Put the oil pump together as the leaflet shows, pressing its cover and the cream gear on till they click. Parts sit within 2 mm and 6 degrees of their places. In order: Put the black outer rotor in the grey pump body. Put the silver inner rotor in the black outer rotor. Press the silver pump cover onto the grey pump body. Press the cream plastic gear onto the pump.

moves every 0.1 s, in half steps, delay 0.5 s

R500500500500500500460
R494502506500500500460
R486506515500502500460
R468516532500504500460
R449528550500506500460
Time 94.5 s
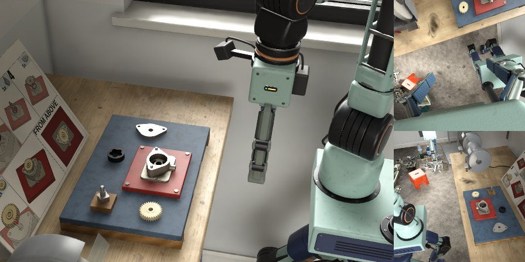C537 R527637427498600498521502598138e591577488

R436540566500508500460
R433546567500508500471
R432550568500508500500
R433550567500508500500
R432550568502508501500
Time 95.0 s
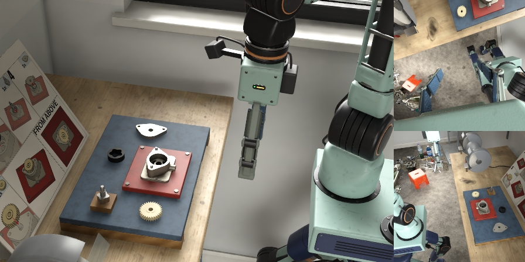C537 R521640432498600498523502597092e591577488

R433550567502508501500
R433552567502508501500
R432550568502508501500
R431550570502508501500
R432550565499508502500
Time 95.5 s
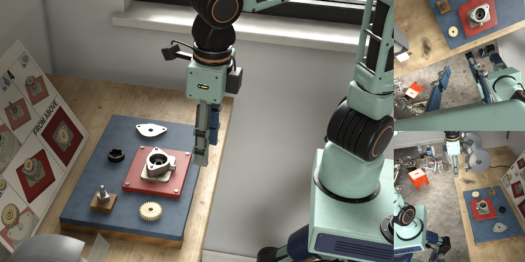C537 R503653451499600498530503595056e586576484

R433552567501508503500
R433550567502508501500e429524473
R433550567502508501500e423528476
R432550565502506501500
R433552567501508503500
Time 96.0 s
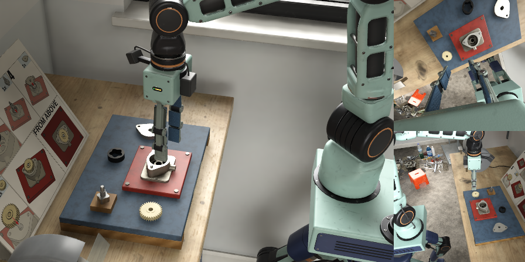C537 R487665468500600499537501593056e572578476

R433552567501508503500
R443546556499506502500
R455540540499504502500
R475528524502504501500
R491516506
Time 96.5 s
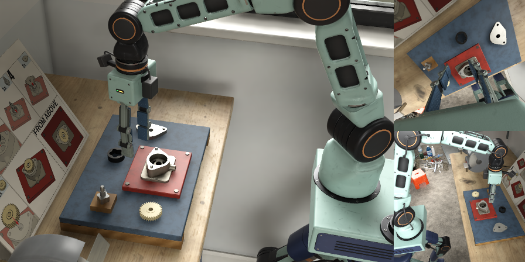C537 R467681489500600499544501590056e551585470

R498506499501500503500
hold
hold
R500508500
R500516500502500501500
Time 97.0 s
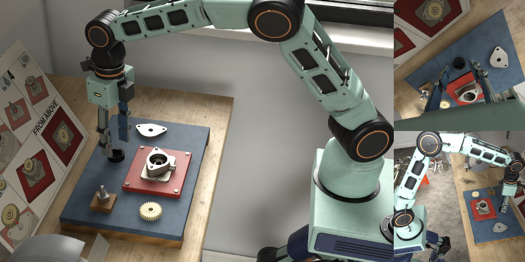C537 R455691501500600499548501588056e534595473

R500520500
R500516500500500500460
R500510500500500500460
R500506500500500500460
R500502500500500500460
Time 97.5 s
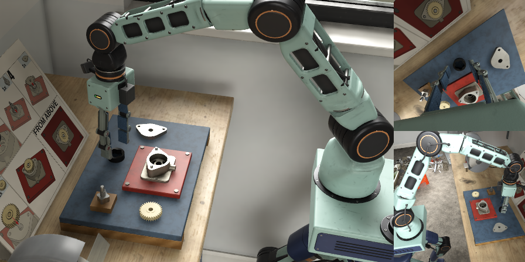C537 R455693501499600499548501588056e534595473

R500500500500500500460
hold
hold
hold
hold
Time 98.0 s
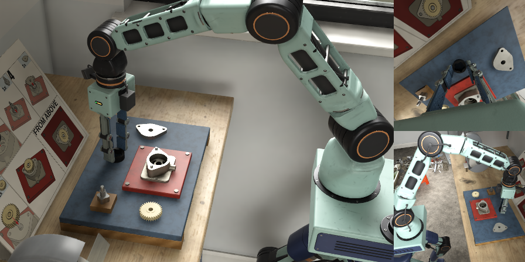C537 R455696501499600500548501588039e533596473

R500492500
R500480500500502500500
R508456495500506500500
R521440490500514500500
R547442478500534500500
R571456467500552500500
R583476460501562498500
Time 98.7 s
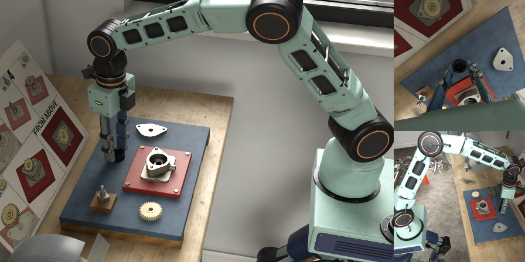C537 R455696501499600500548501588039e533596473

R585492460499564497500
R568502468499552497500
R548506476499536497500
R525510487499520497500
R509512497
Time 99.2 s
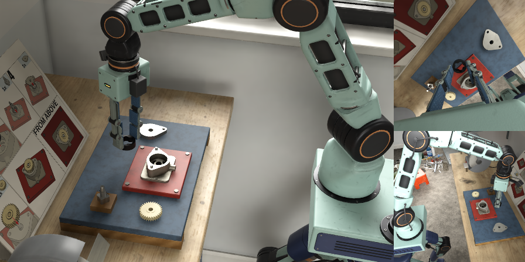C537 R465683496498600500568502573039e546588471

hold
R500504500
hold
hold
R500504500
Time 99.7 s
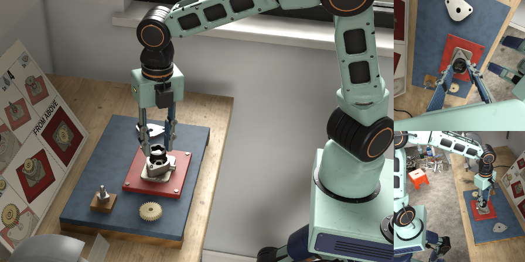C537 R481683488499600500592501539039e561581471

R500508500e497504491
R500508500
R500508500
R500508500
R500508500
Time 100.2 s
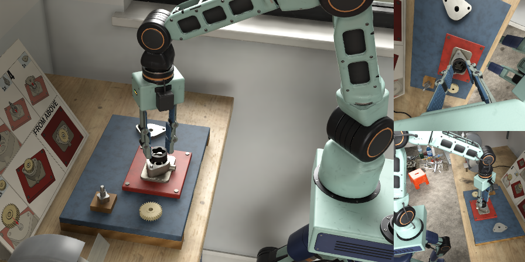C537 R481684488499600500592501538039e561581471

R500508500
R500508500
R500508500
R500506500
hold
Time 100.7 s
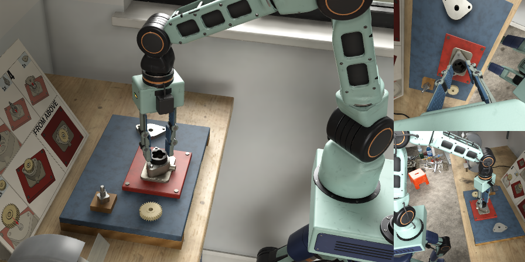C537 R481687488499600500592501539039e560582469

hold
R500502500500500500510
R500502500500500500509
hold
hold
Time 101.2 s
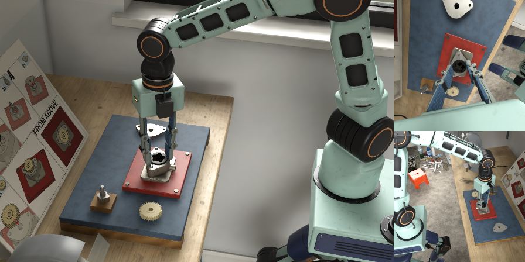C537 R481689488499600500592501539039e559583469

hold
hold
hold
hold
hold
R500490500
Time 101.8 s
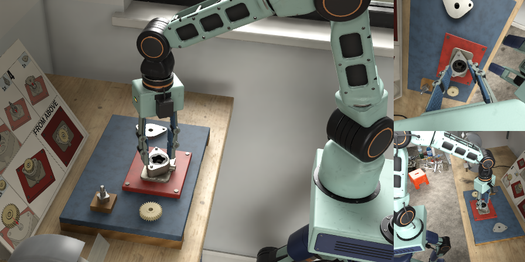C537 R481689488499600500592501539049e559583469

R498478499500500500482
R491470492499496502500
R480470480499490502500
R459482460500478500500
R439496439501466498500
R428502430500462500500
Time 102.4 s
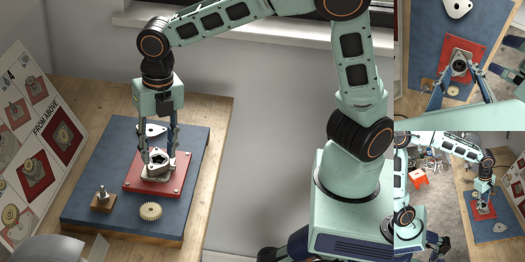C537 R481687488499600500592501539048e559582469

R428502430499462502500
R430502431499462502500
R433502433502464501500
R452502453499474502500
R472500473499484502500
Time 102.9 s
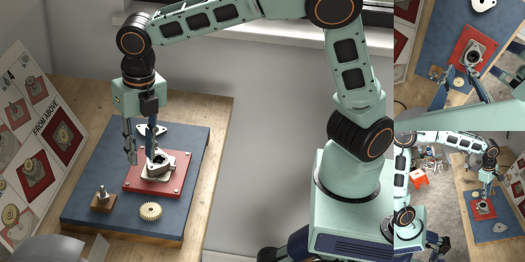C537 R470682478499600500583501556030e554585466

R489500491
hold
hold
hold
R500510500
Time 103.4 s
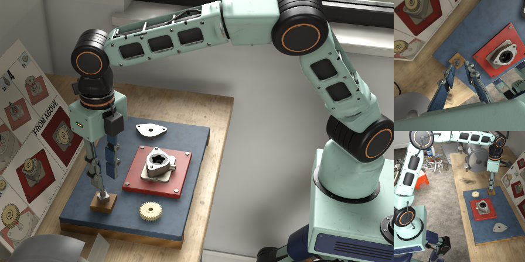C537 R454683462499600500562500578030e540594459

R500522500
R499528502
R499528502
R500524500
R500520500500500500470
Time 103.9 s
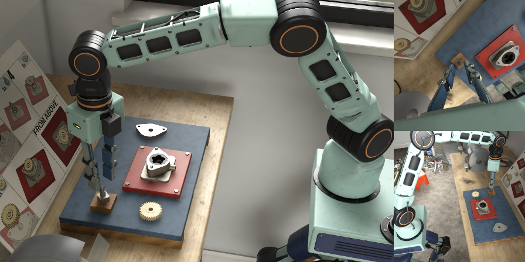C537 R453683461499600500561501579030e540595459

R502512501
R500506500
hold
hold
R500490500
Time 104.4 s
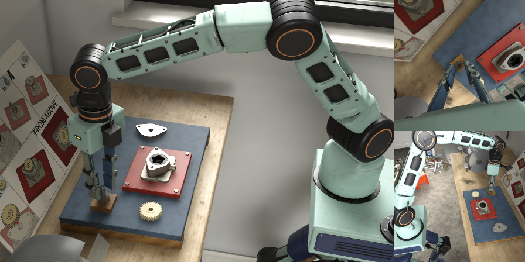C537 R453690461499600500561501579030e538596458

R500478500
R503452502e514490500
R511434509500498500500
R531438529
R551460554500496500500
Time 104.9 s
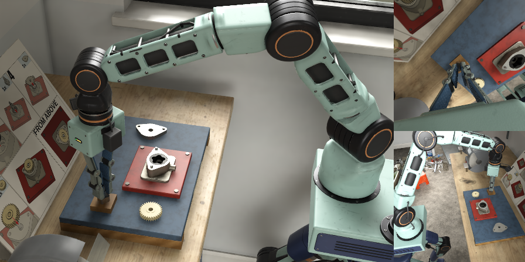C537 R453691461499600500561501579011e538596458

R564478567500494500500
R571492572501494498500
R574498574501494498500
R569500570501494498500
R556510557
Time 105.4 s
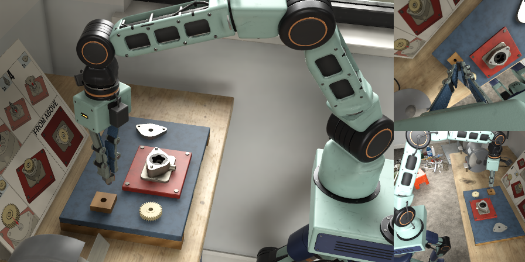C537 R458678466498600500560501580011e543592460

R538520541501496498500
R519522519
R506516506
R500508500
R500502500
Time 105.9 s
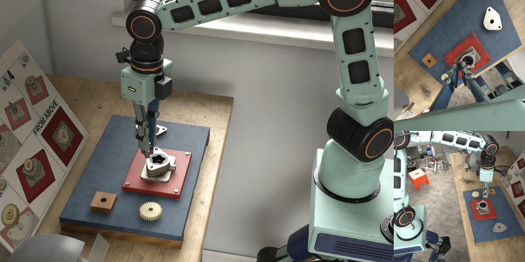C537 R477676485498600500555501583011e560582471

hold
R500500500
hold
R500500500500504500500
hold
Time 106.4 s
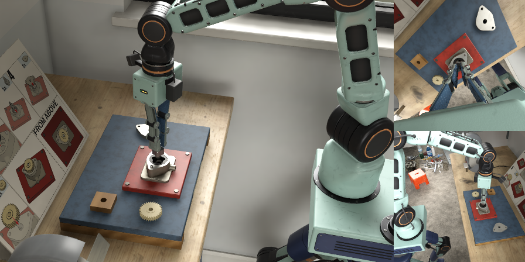C537 R481681489498600500554501584011e563581474

R501500498500504500500
R501498498500506500500
R500498500
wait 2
R500508500
R502514501
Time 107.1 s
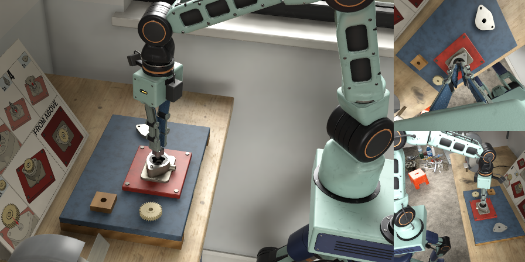C537 R481681489498600500556501583011e563581474

R502518501
R500516500
R500510500
R500504500
R500502500
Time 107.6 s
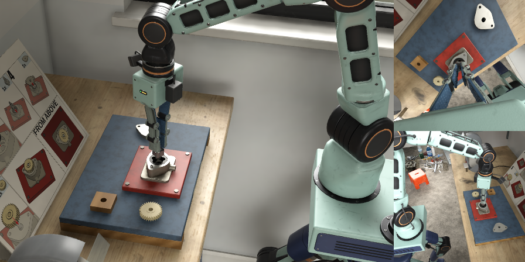C537 R481682489498600500558501582011e562581473

R500504500
hold
hold
R500502500
R498500499
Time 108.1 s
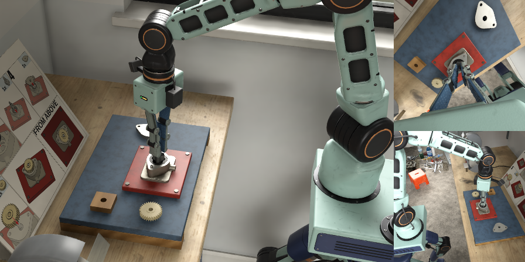C537 R481685489498600500558501582011e561581473

R499500497
R499502497
R500502500
hold
R502500501
hold
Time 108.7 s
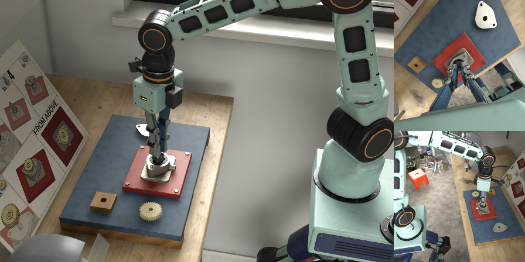C537 R481685489498600500558501582011e561581473

R500500500
hold
hold
R500504500500506500500
R500508500500510500500
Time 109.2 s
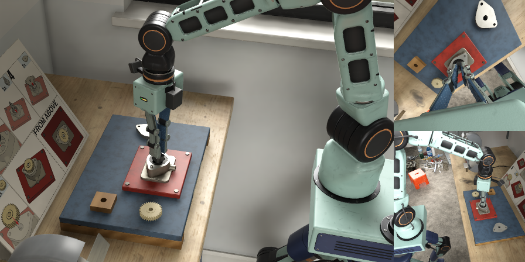C537 R481685488498600500558501582011e561581473

R500510500500512500500
R500510500500510500500
R500508500500506500500
R500506500
R500504500
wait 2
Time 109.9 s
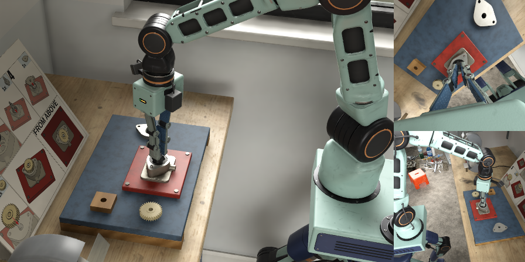C537 R481687488498600500562501579011e560581472

R500500500500500500511
hold
hold
hold
hold
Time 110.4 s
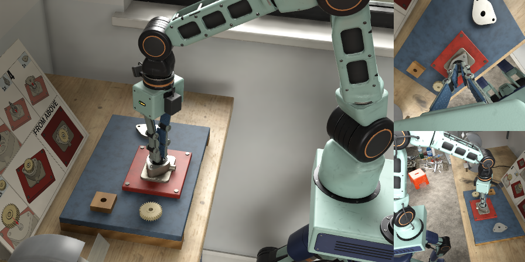C537 R481688488498600500565501576011e560582472

hold
R500492500
R500480500500500500540
R500464500500500500540
R498454503500498500540
R496466517500494500540
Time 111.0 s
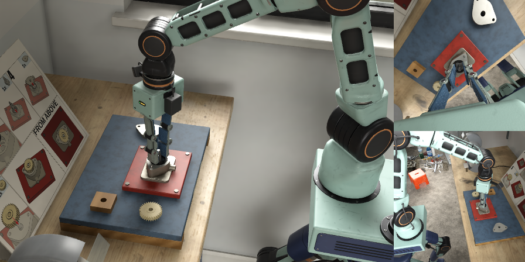C537 R481688488498600500565501576022e560582472

R493484533499486497529
R485500560499476497500
R483514582500466500500e462512504
R480532594499462502500
R481546592500462500500
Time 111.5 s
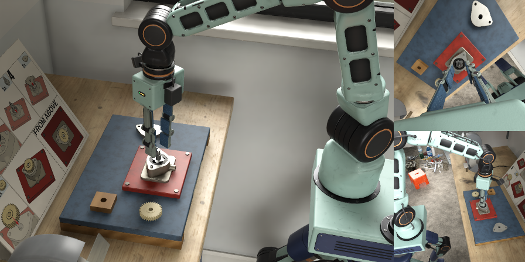C537 R481683488498600500565501576034e562581473

R480552590500464500500
R483548582502468501500
R488532559502476501500
R494516532501486503500
R497504512
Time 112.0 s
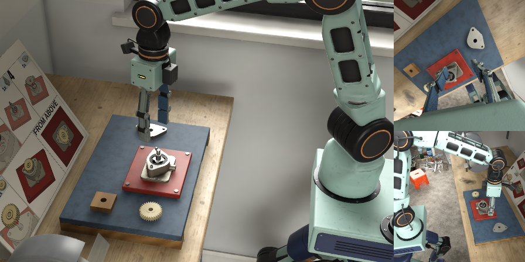C537 R477682506499600499543501590069e554583475

hold
hold
R500512500
R502522501
R500524500501500498500
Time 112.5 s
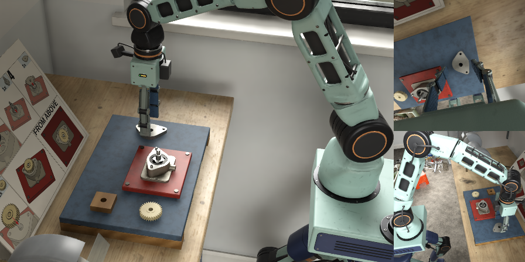C537 R474693525499600499519501598069e542589482

R501520498501500498460
R501514498500500500460
R500506500500500500460
R500502500500500500460
R500502500502500501490
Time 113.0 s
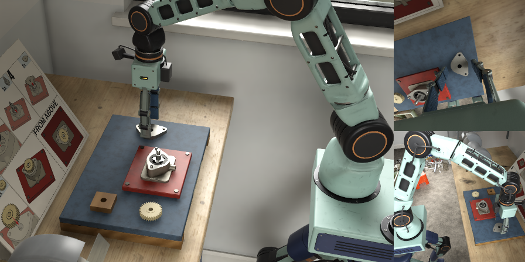C537 R474695525499600500519501598069e542589482

R500502500500500500490
R500502500500500500490
hold
hold
hold
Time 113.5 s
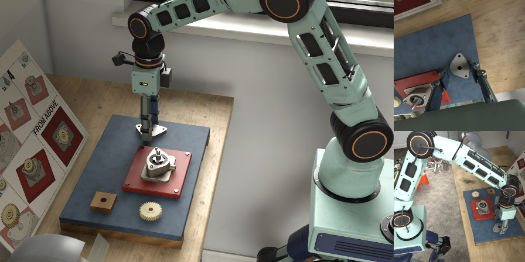C537 R474698525499600500519500598052e540590482

R500492500
R499478497500496500500
R501452487500482500500
R504432472500466500500
R509426453500444500500
R512436441500428500500
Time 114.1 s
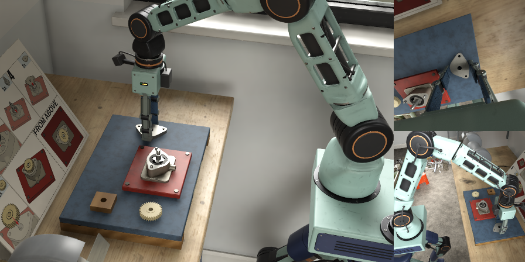C537 R474698525499600500519500598052e540590482

R512460437500422500500
R513482435501420498500
R513494432501418498500
R513498432498420499500
R513500435498420499500
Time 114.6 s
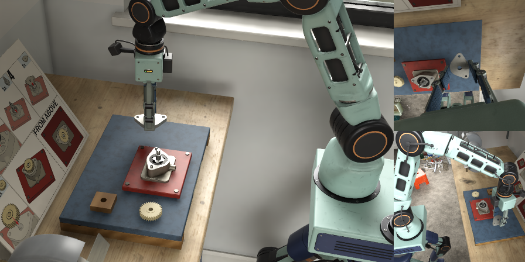C537 R474687521498600500500500600052e549585482

R512500437500420500500
R512500444500432500500
R508500458498450499500
R505506477498472499500
R503510492500488500500
